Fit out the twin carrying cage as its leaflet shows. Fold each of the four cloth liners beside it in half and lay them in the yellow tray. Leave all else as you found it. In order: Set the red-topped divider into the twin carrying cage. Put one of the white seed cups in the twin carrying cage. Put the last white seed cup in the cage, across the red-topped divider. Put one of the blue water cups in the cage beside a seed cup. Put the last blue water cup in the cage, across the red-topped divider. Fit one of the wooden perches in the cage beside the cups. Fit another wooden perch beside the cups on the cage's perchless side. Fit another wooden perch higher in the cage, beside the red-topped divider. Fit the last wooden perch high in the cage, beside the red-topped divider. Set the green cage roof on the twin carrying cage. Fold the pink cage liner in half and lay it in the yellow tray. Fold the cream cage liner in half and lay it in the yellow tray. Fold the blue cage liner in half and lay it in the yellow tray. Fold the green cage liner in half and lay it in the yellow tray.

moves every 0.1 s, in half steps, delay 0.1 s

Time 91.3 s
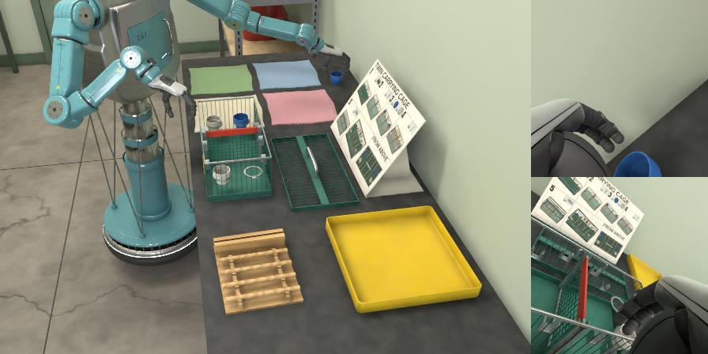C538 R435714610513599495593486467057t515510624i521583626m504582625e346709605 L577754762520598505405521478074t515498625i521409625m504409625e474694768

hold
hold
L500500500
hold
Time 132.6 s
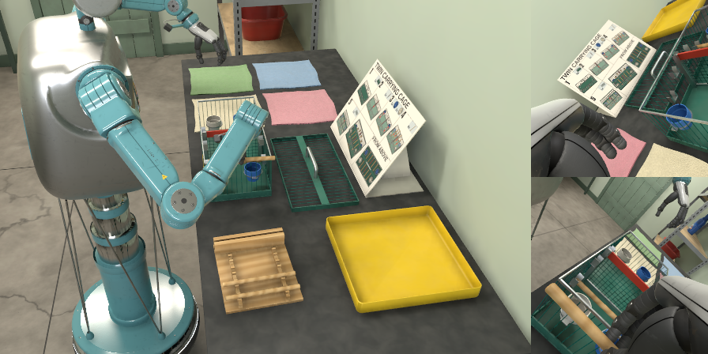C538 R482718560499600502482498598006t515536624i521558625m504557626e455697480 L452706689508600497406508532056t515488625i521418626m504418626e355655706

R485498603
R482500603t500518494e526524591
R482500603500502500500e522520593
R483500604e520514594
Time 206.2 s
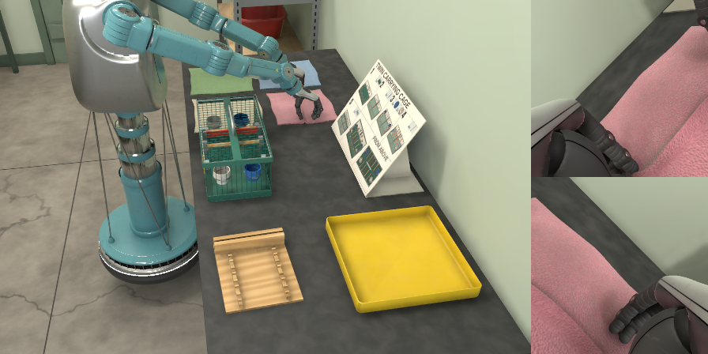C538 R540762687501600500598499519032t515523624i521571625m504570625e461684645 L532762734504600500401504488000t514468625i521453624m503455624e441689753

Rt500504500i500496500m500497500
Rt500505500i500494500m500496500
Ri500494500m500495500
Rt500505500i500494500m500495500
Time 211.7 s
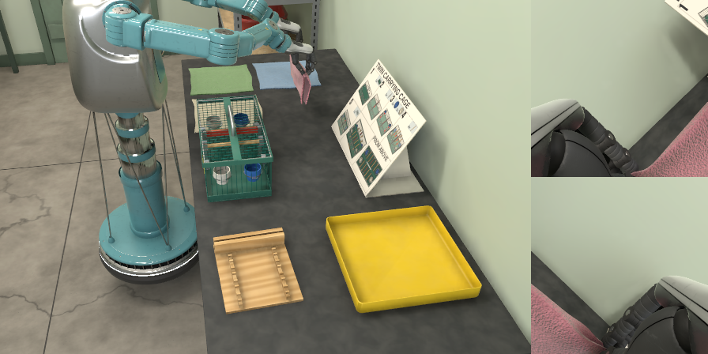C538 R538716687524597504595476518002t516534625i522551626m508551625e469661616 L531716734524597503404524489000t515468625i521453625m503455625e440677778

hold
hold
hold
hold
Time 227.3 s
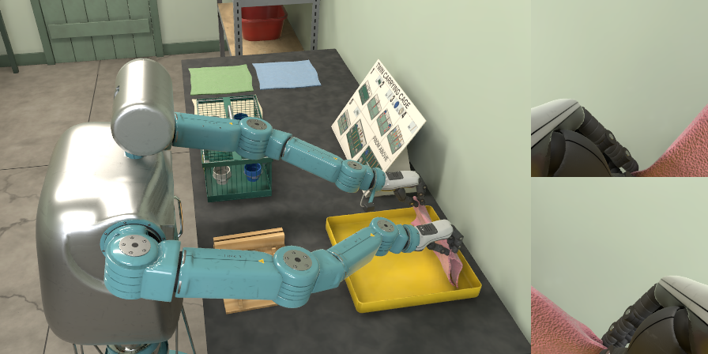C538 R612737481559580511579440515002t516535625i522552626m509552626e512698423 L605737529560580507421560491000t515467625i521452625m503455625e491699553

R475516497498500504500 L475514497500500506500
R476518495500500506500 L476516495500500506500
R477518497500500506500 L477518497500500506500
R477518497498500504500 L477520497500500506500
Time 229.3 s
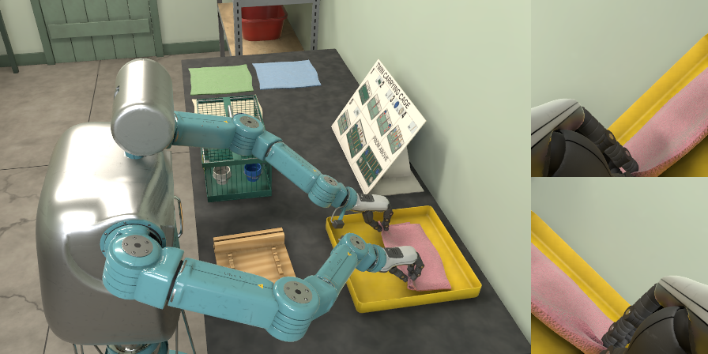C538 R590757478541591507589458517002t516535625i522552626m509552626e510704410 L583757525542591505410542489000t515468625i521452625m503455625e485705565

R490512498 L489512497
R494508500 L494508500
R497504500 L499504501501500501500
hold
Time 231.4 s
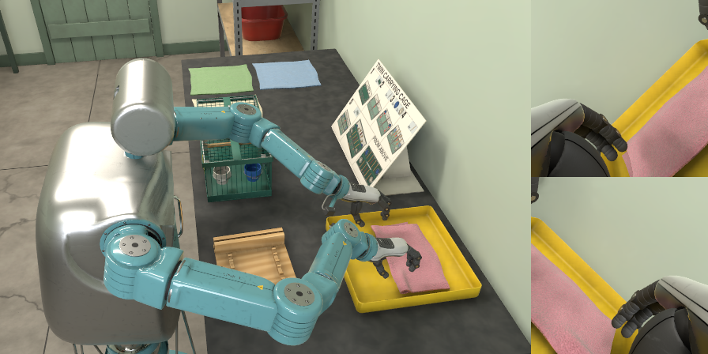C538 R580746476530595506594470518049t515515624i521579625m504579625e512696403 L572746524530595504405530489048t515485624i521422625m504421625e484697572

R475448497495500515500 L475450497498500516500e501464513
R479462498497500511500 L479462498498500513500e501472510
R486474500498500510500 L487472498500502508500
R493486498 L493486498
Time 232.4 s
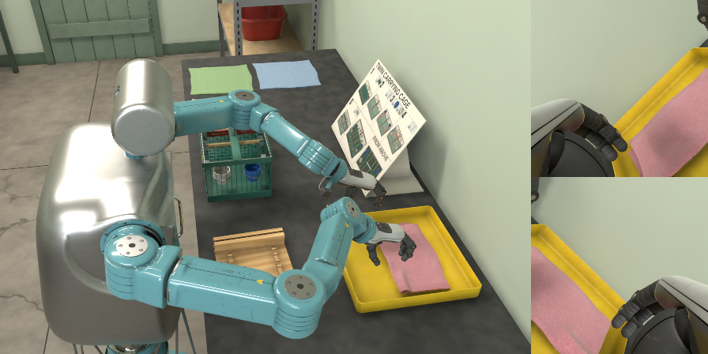C538 R575737476520598504596480518049t515515624i521579625m504579625e513689401 L567737523521598503403521489048t515485624i521422625m504421625e484690574

R499474501e487514504 L499474499e489520491
R499458501501500499500e481512507 L497458500e483514485
R497450500e479506509 L497448500e483504483
R500448500e480496514 L500448500e486494480
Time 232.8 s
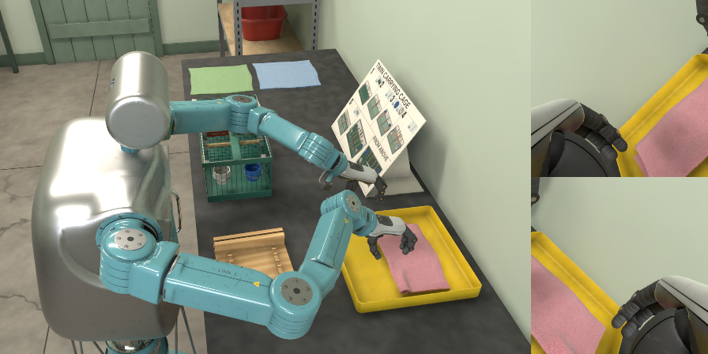C538 R574729476521598504596479518049t515515624i521579625m504579625e509691403 L567729523521598502403521489048t515485624i521422625m504421625e482693572

R501456499499500499500e481488512 L501456501500498500500e488486481
R500460500e483484514 L500460500e488482481
R500458500e483482514 L500458500e488480481
R500458500e483478514 L500458500e488478481
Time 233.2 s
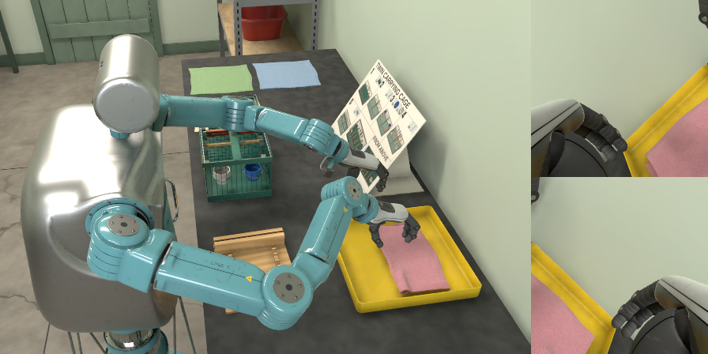C538 R575719476521598504596479518049t515515624i521579625m504579625e506688405 L567719523521598502403521488048t515485624i521422625m504421625e479689568

R500458500e483478517 L500458500e488478481
R500460500e483480517 L500460500e488480478
R501462501e481484521 L501462499e488482476
R501468501e480486522 L503468500e487486474
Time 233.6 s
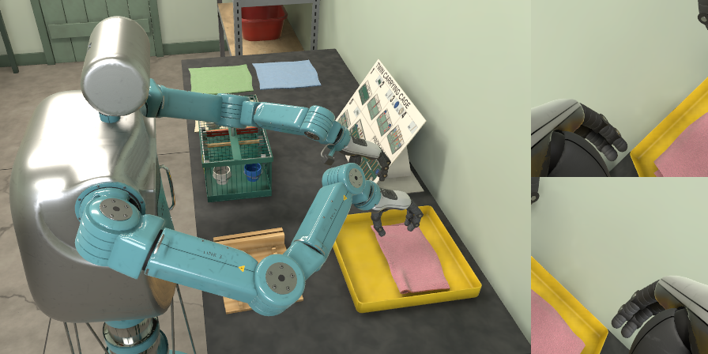C538 R575711476521598504596479518049t515515624i521579625m504579625e502684409 L567711523521598502403521488048t515485624i521422625m504421625e477685563

R500480500501500501500e480496522 L501480501e487494474
R500496500e485508517 L500496500e491508481
R500504500e494510508 Le496510490
Re500504503
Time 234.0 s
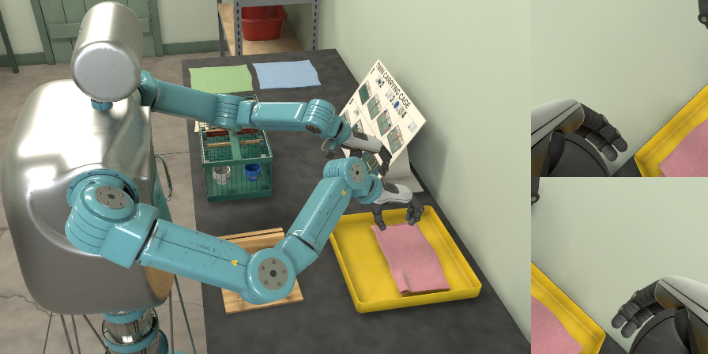C538 R575709476520598504596479518049t515515624i521579625m504579625e499684412 L567709523521598502403521489048t515485624i521422625m504421625e475685559

L501496501500500500500
hold
R500498500
B500502500
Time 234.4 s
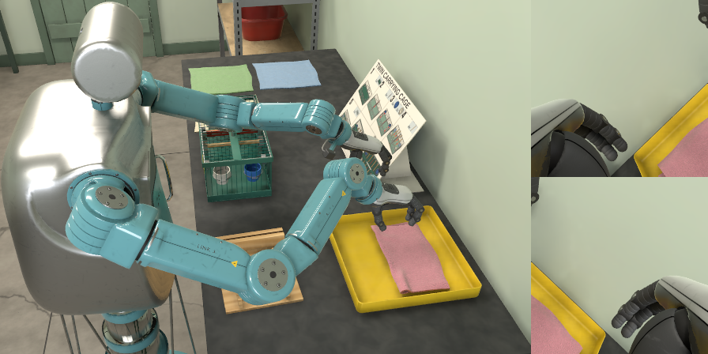C538 R575709476520598504596479518049t515515624i521579625m504579625e499684412 L567709523521598502403521489048t515485624i521422625m504421625e475685559

B500507500
B499512500
B498517500
B498523500
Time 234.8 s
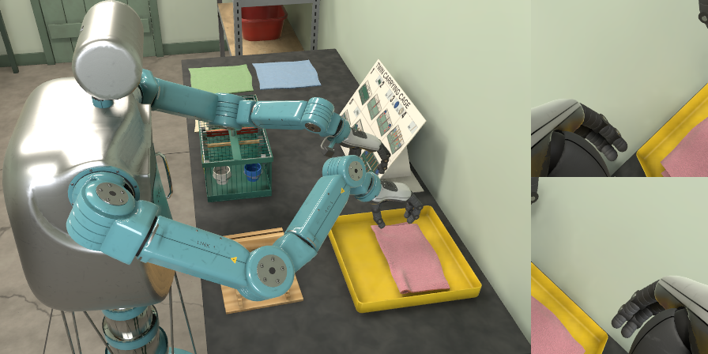C538 R574709480520598504596479518049t515515624i521579625m504579625e497684416 L566709527521598503403521488048t515485624i521422625m504421625e474685564

B498528500
B498533500
B497538500
B496542499
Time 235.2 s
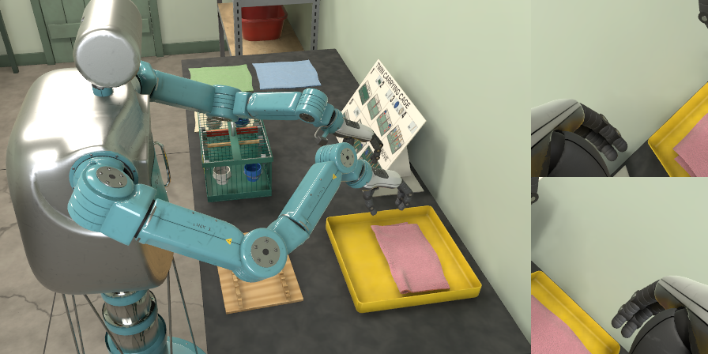C538 R571709494520598504596479518049t515515624i521579625m504579625e494684430 L563709541521598503403521489048t515485624i521422625m504421625e471685577

B496546499
B496550500
L500500500 B496554500
B496558500
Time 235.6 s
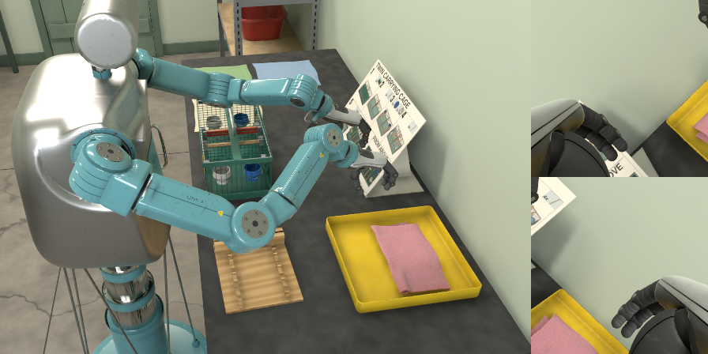C538 R565709515520598504596479518049t515515624i521579625m504579625e489684451 L558709562521598503403521489048t515485624i521422625m504421625e466685598

B495562500
B495564500
B495566499
B495569499
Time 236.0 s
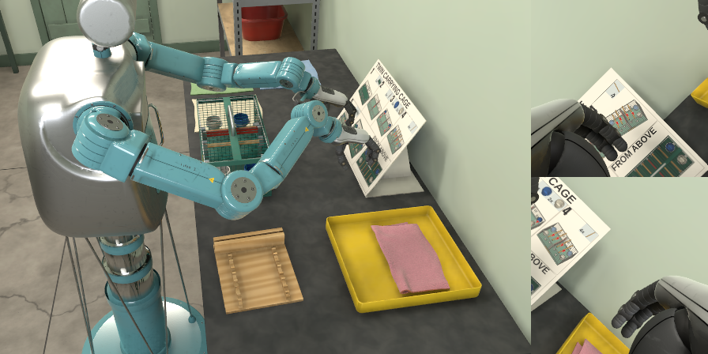C538 R559708542521598504596479518049t515515624i521579625m504579625e483684478 L552709589521598502403521489048t515485624i521422625m504421625e459685625

B494571499
B494572500
B494573500
B494574500
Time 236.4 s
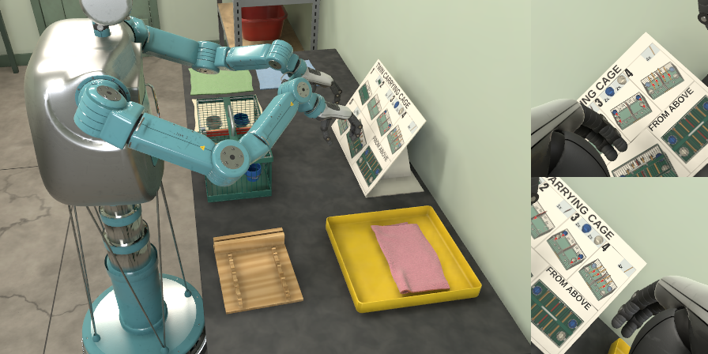C538 R553708568521598504596479518049t515515624i521579625m504579625e477684501 L545709615521598502403521489048t515485624i521422625m504421625e454685648

B494574499
B495574499
B495573500
B494572500
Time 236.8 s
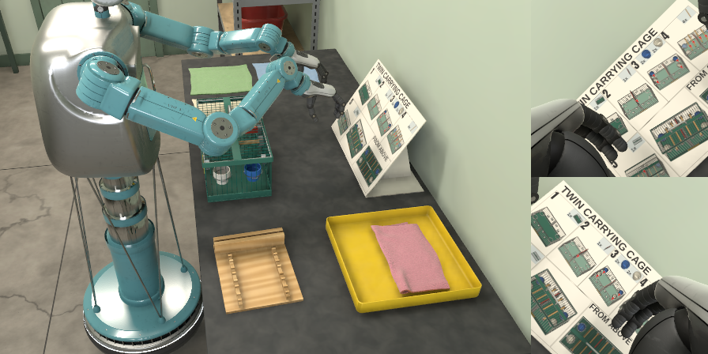C538 R544708604521598504596479518049t515515624i521579625m504579625e468684540 L537709651521598502403521489048t515485624i521422625m504421625e445685687

B494571500
B494570499
B495568499
B495565500
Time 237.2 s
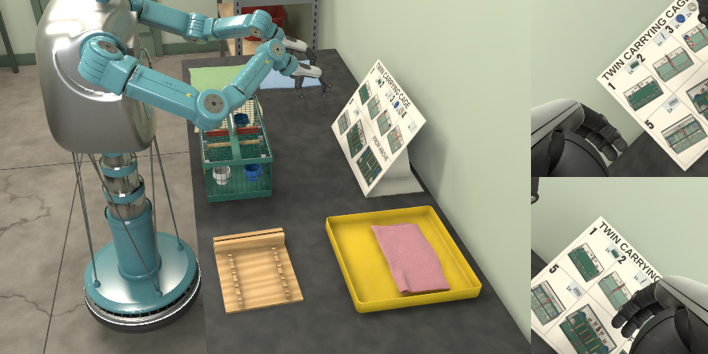C538 R537708633521598504596479517049t515515624i521579625m504579625e461684570 L530709680521598502403521489048t515485624i521422625m504421625e438685717

B495562500
B495559500
B496555500
B496552500
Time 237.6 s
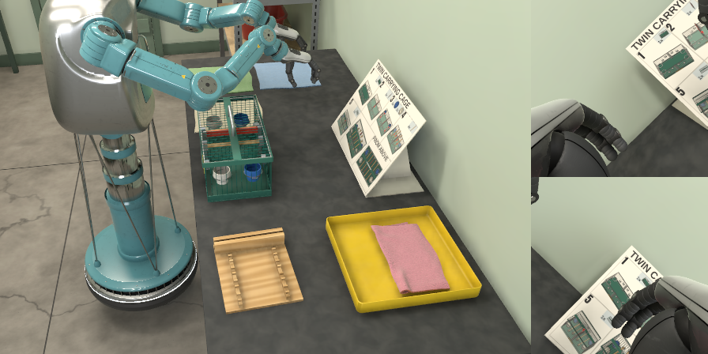C538 R532708656521598504596479517049t515515624i521579625m504579625e456684590 L525709703521598502403521489048t515485624i521422625m504421625e434685737

B496548499
B497544499
B497539500
B497534500
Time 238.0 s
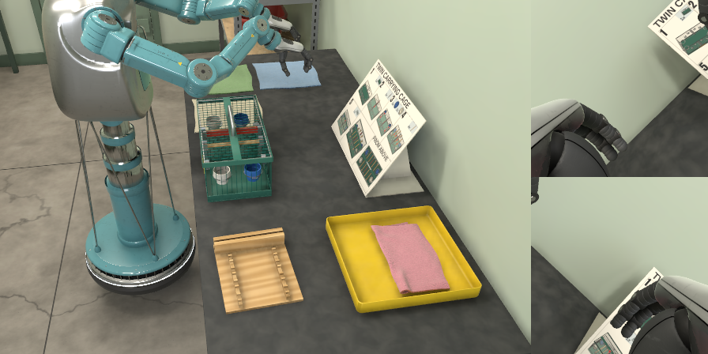C538 R527708676521598504596479517049t515515624i521579625m504579625e451684610 L521708723521598502403521489048t515485624i521422625m504421625e429685757

B498529500
B498525500
B498520500
B499514500
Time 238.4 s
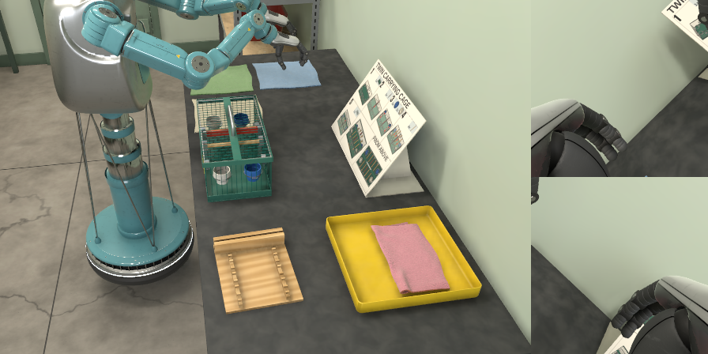C538 R525708687521598504596479517049t515515624i521579625m504579625e448684623 L518709735521598502403521489048t515485624i521422625m504421625e426685770

B500508500
hold
hold
hold
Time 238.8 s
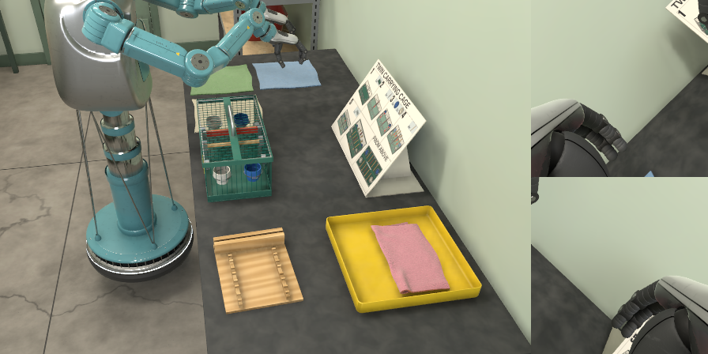C538 R524708690521598504596479517049t515515624i521579625m504579625e448684627 L517709737521598502403521489048t515485624i521422625m504421625e425685774

hold
hold
R492504500 L492504497
R480508497 L480508494
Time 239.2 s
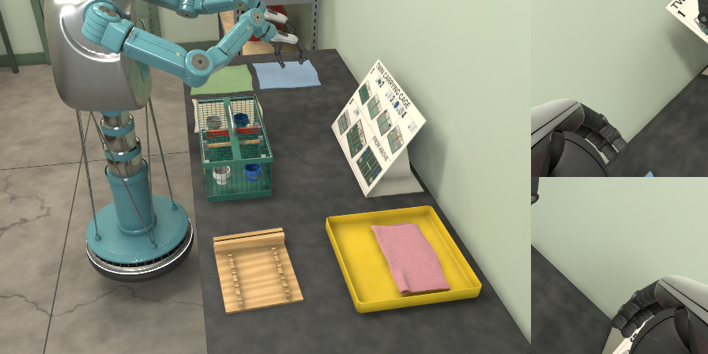C538 R524709690521598504596479517049t515515624i521579625m504579625e447684627 L517709737521598502403521489048t515485624i521422625m504421625e425685775

R462514492499500501500 L462514492
R445518489497502500500 L447520487500502503500
R425526485496502501500 L428526480
R414532482 L417530477500502503500
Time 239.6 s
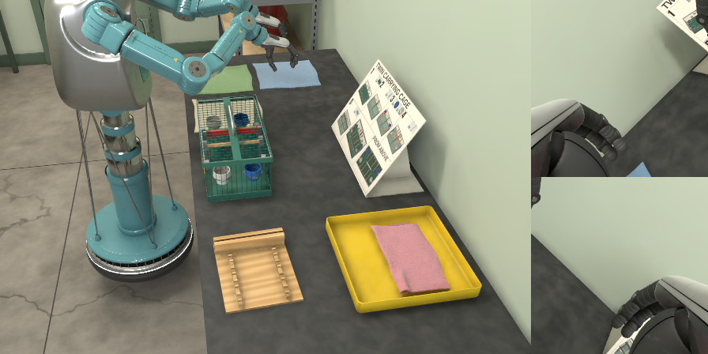C538 R513712688521598502596479517049t515515624i521579625m504579625e444690621 L506713734520598502402520490048t515485624i521422625m504421625e420691778

R409534482497502503500 L411534476500502503500
R409534482496502504500e470530465 L410534475500504503500e460532522
R410534484494502503500e471526467 L410534475e461530520
R410536484496502504500 L411536476500502503500
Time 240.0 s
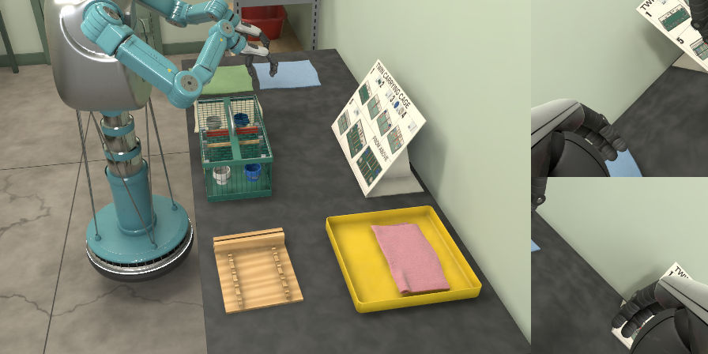C538 R496718684519598500597481516049t515515624i521579625m504579625e438696615 L490719730519598502402519492048t515485624i521422625m504421625e413697781

R413544484496500507500 L416544478498502507500
R420554485497500508500 L423554482498502510500
R431566488497502511500 L434566486501502513500
R442574491497502514500 L442574489500500514500
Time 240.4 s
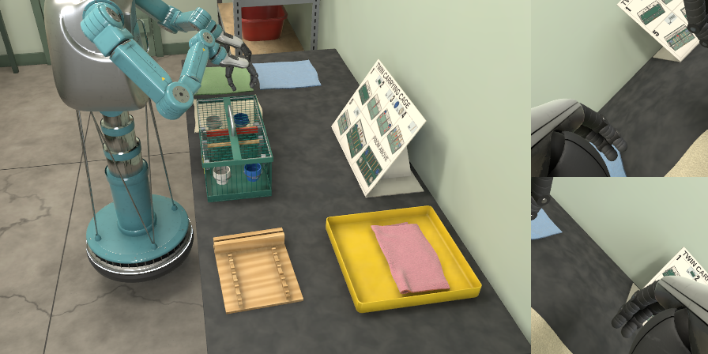C538 R477730681514599498598486516049t515515624i521579625m504579625e429704609 L471731725513599501401513493048t515485624i521422625m504421625e403705784

R455570493497500514500e475518491 L454570492500500514500
R465562495497500514500e480512491 L465560495498500513500
R476544495 L477542497500500508500
R484526498500500506500 L484526498500500506500
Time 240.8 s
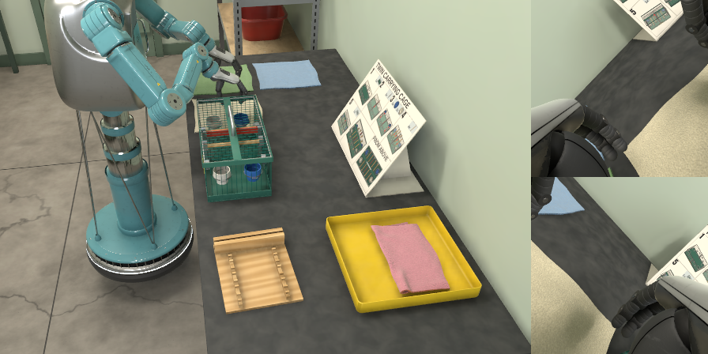C538 R468743679506600495599495516049t515515624i521579625m504579625e424707607 L463743724505600500400505493048t515485624i521422625m504421625e397709783

R493512498 L493512498
L497504500
hold
L500500500
hold
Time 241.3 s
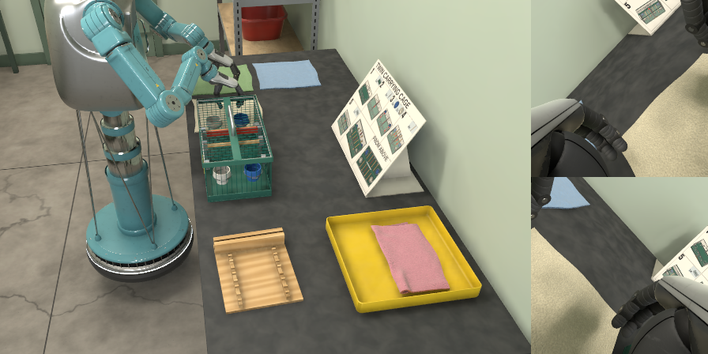C538 R467745679504600495599496516049t515515624i521579625m504579625e423708607 L461745724504600500400504493048t515485624i521422625m504421625e396710783

R500504500 L501504499
R500514500 L500514500
R500532500499500501500 L500530500500500503500e497500503
R500552500500500503500 L501550501
R500562500500500503500 L501560501
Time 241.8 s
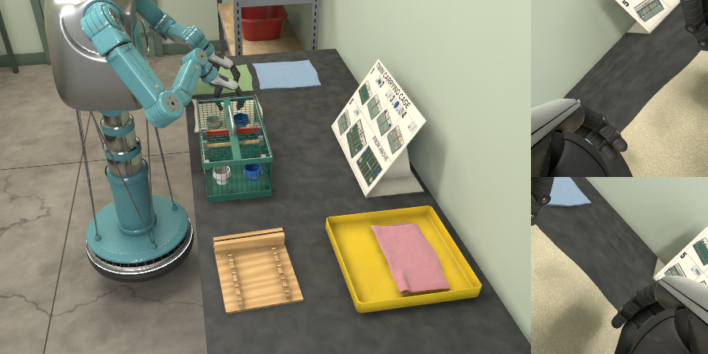C538 R468748679504600495599497516049t515515624i521579625m504579625e422708607 L461748723503600500400503493048t515485624i521422625m504421625e396710783

R500558500500500503500 L499558499499500501500
R500544500500500503500 L500544500
R500528500 L500530500
R500518500 L500520500501500501500
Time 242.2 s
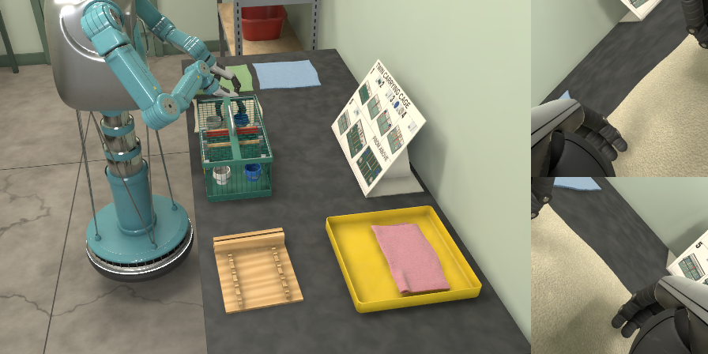C538 R468760679501600495599499516049t515515624i521579625m504579625e419711608 L462760724502600500400502493048t515485624i521422625m504421625e393712782

R500514500 L500512500
R500510500499502501500 L500508500
hold
R500502500500500500500
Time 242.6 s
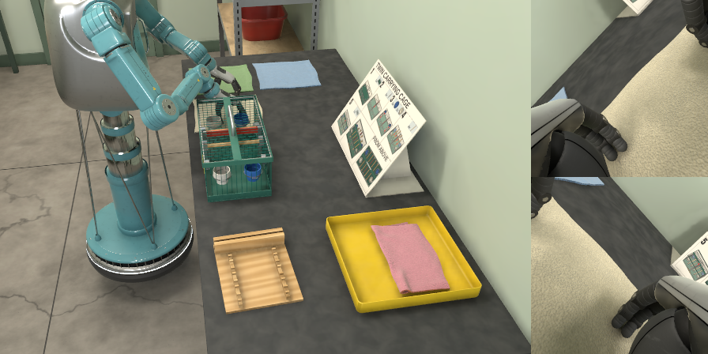C538 R467762679501600495599500515049t515515624i521578625m504579625e418712608 L462762724501600500400501493048t515485624i521422625m504422625e393712781

Ri500500501
hold
Rt500503500i500498500m500497500 Lt500497500i500502500m500503500
Rt500505500i500494500m500495500 Lt500495500i500505500m500505500
Rm500495500
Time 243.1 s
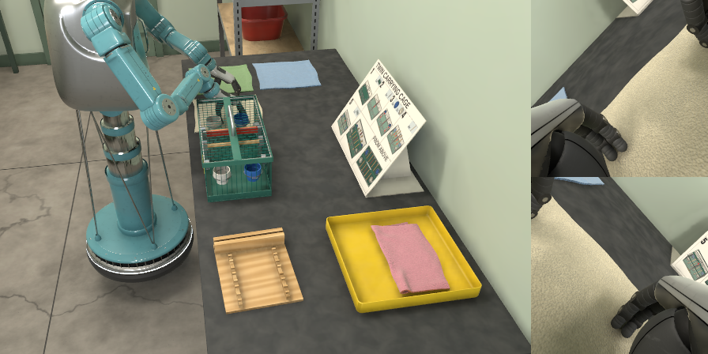C538 R468762679501600495599500515047t515516624i521578626m504578625e418712608 L462762724501600500400501493047t515485624i521423625m504422625e393712781

Rt500505500m500495500 Lt500495500i500504500m500505500
Ri500494500m500495500 Lt500495500i500504500m500505500
Rt500505500i500493500m500495500 Lt500495500i500504500m500505500
Ri500493500m500495500 Lt500495500i500504500m500506500
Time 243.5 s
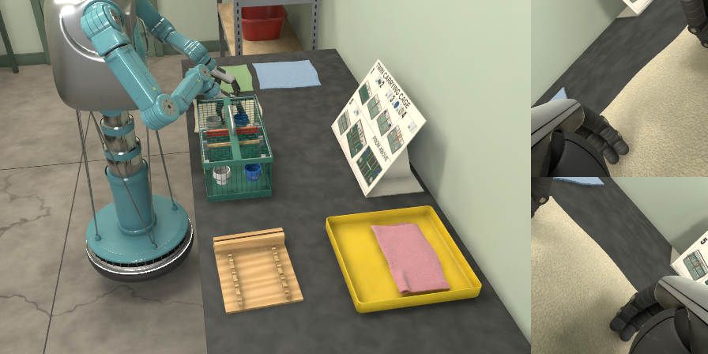C538 R468762679501600495599500515039t515519625i521574626m504572625e418712608 L462762724501600500400501493039t515482625i521428625m504427626e393712781

Rt500505500i500492499m500495500 Lt500494500i500504500m500506500
Rt500506500i500491499m500494500 Li500505500m500506499
Rt500506500i500492499m500494500 Lt500493499i500505500m500506499
Rt500507500i500493500m500494500 Lt500493499i500505500m500506499
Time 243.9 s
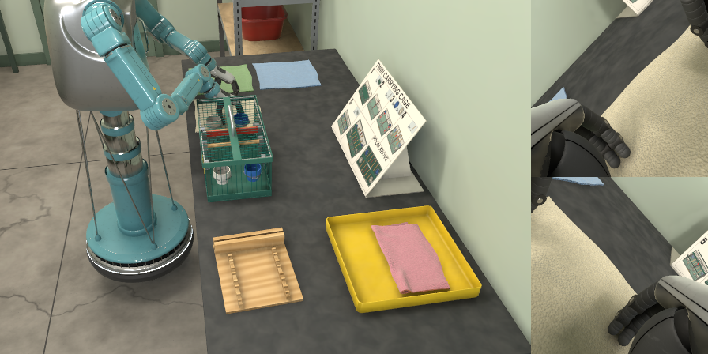C538 R468762679501600495599500515029t515522625i521567626m504566626e418712608 L462762724501600500400501493031t515479625i521432625m504433626e393712781

Rt500507500i500493500m500494500 Li500505500m500505500
Rt500508499i500493499m500494499 Lt500494500i500505500m500505500
Rt500509499i500491499m500494500 Li500506500m500505500
Rt500509499i499491499m500494500 Lt500494500i500506500m500506500
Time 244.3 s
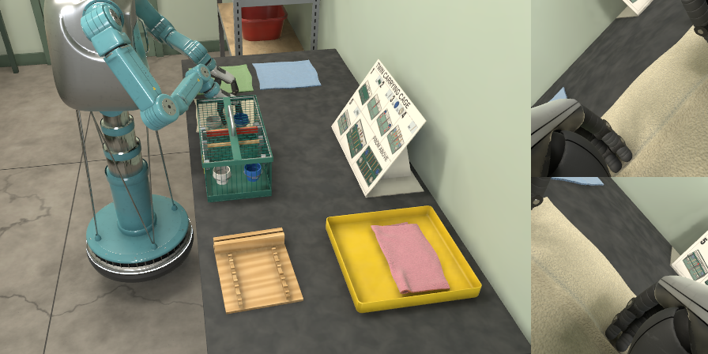C538 R468762679501600495599500515017t515527625i522561626m504558625e418712608 L462762724501600500400501493022t515474625i521437626m504438626e393712781

Rm500495500 Lt500493500i500507500m500506500
Rt501507499m500494499 Lt500492499i500507499m500506499
Rt501507499i500498499m500494499 Lt500492499i500508499m500506499
Rt501502499m500494499 Lt500492499i500507499m500506499
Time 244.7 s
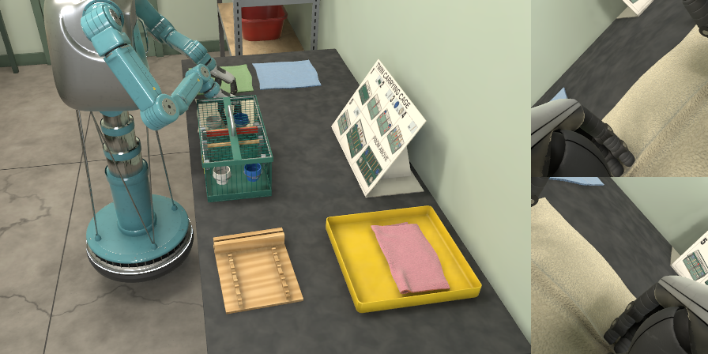C538 R468762679501600495599500515008t514532625i521556626m504553626e418712608 L462762723501600500400501493011t515470625i521444626m504445625e393712781

Rt501503499i500497499m500496499 Lt500497499i500506499m500505500
Rt502516495i499488496m500495497 Li500506499m500505500
Rt503529489i498481492m501492494 Li500506498m500506499
Rt505536483i498477489m501489493 Lt501488497m501503498
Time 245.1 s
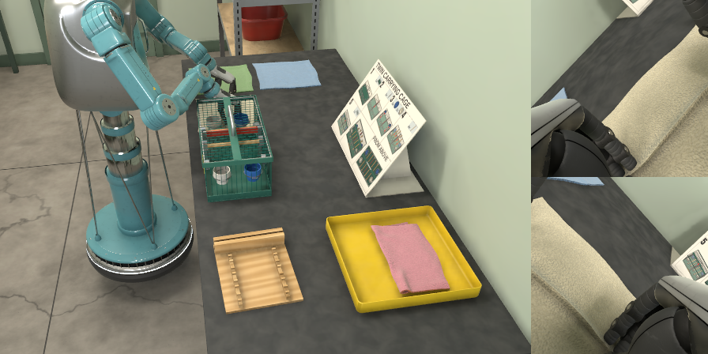C538 R468762679501600495599500515002t515534624i521553625m504551625e419712608 L462762723501600500400501493007t515470625i521449626m504448626e393712781

Rt505534484i500478489 Lt502475492i498513494m501507495
Lt504464485i497520489m501510493
Lt504463483i498523488m501512493
Ri498477488m500489494 Li498523488
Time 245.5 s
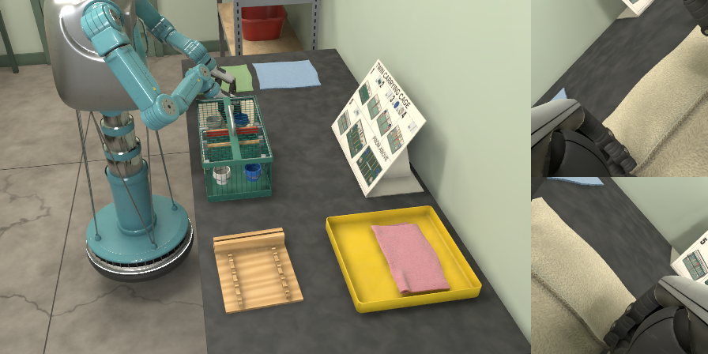C538 R468762679501600495599500515000t516537624i521553625m505550624e419711608 L462762723501600500400501493002t515466624i521449626m503449625e393712781

Rt504533483
R500504500 Li498524488
Ri497477489 Lt504464483m502512494
Rt504534484 Li497525488
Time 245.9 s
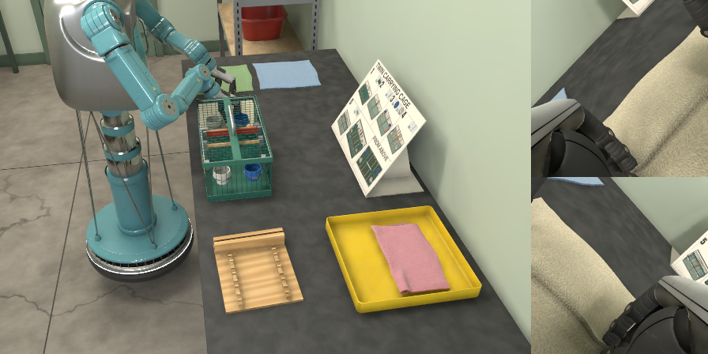C538 R468762679501600495599500515000t516537624i522552625m504548624e419711608 L462762723501600500400501493001t515465624i521449626m503450625e393712781

hold
Rt504535483i497477488m502490495 Li497525487m499513493
Lt504463482
Ri497476488m502490495
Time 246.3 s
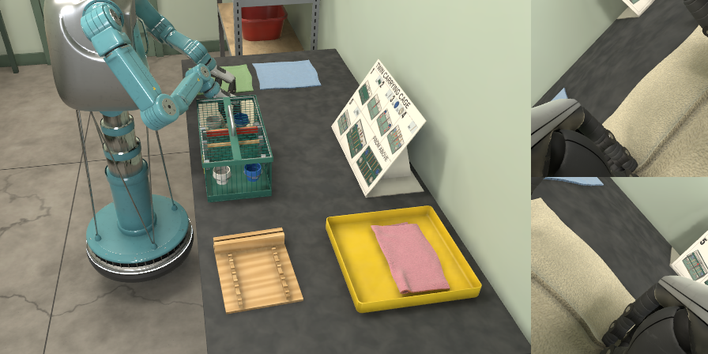C538 R468762679501600495599500515000t516536624i522552626m502547624e419711608 L462762723502600500400502493001t516466625i521450626m505450625e393712781

Rt504536482
Rm502490495 Lt504462482
hold
hold
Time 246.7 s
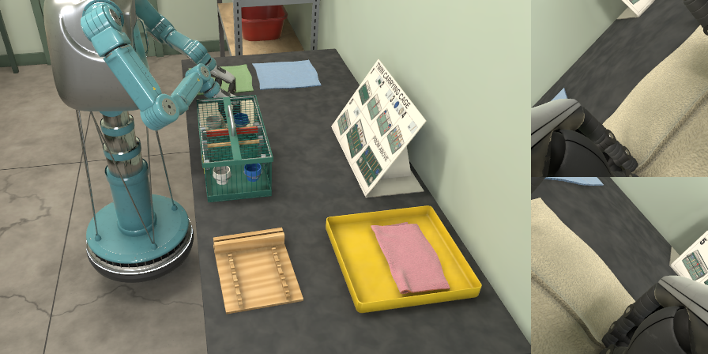C538 R468762679501600495599499515000t516536624i521551626m506547624e419711608 L462762723502600500400502493000t516466625i522450626m504451625e393712781

Rm500490494 Lm502513493
Li496525487
hold
hold
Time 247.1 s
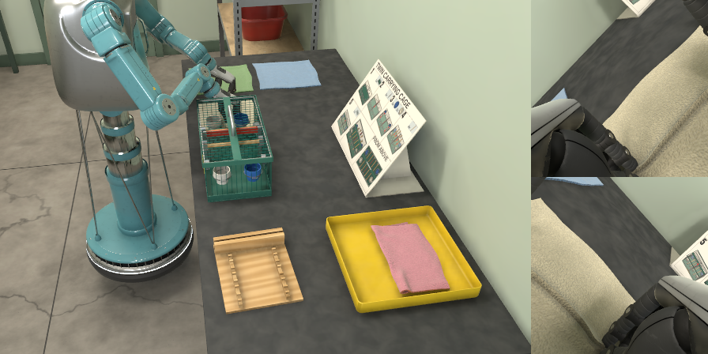C538 R468762679501600495599500515000t516536624i522551626m504546624e419711608 L462762723502600500400502493000t516466625i522450626m503451625e393712781

Ri497476487
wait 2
R499498499 L499500501
R499490499e507494496 L499492501
R500484500 L499484501500500500500
R500476500500500497500 L500476503
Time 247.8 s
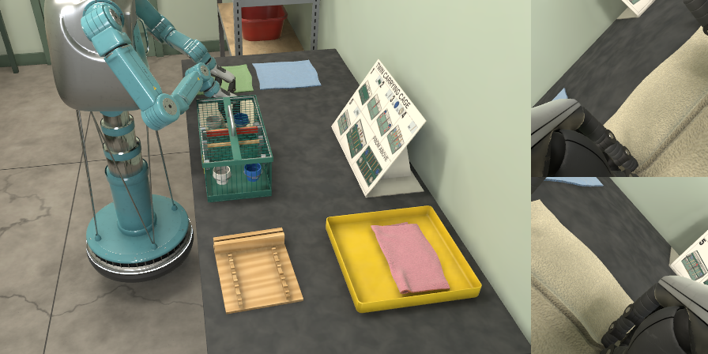C538 R467761679501600495599500515000t516537624i522551626m504546624e419711608 L462761723501600500400501493000t516465625i522450626m503452625e393712781

R500466500502500496500 L500466503500500497500
R500458500500500494500 L501458501e510490510
R503450500500500494500 L500450500500500494500e512488510
R503446500500500494500 L500446500500500494500
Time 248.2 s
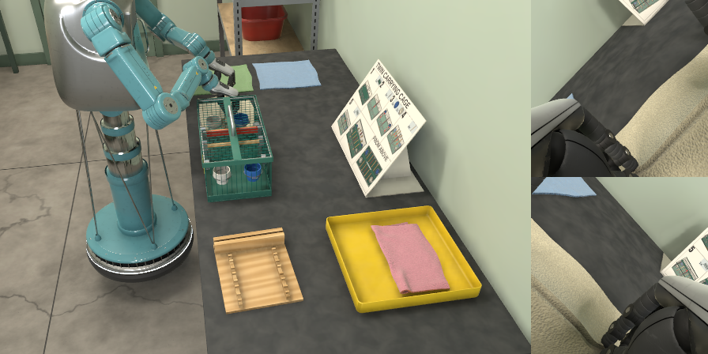C538 R468752679505600495599496515000t516537624i522551626m504546624e421710607 L462752724504600500400504493000t516465625i522450626m503452625e395710783

R500444500 L500444500500500494500
R500444500500498494500 L500444500500500494500
R503444500500498494500 L500444500500500494500
R504444502500500494500e520484501 L504444502502500493500
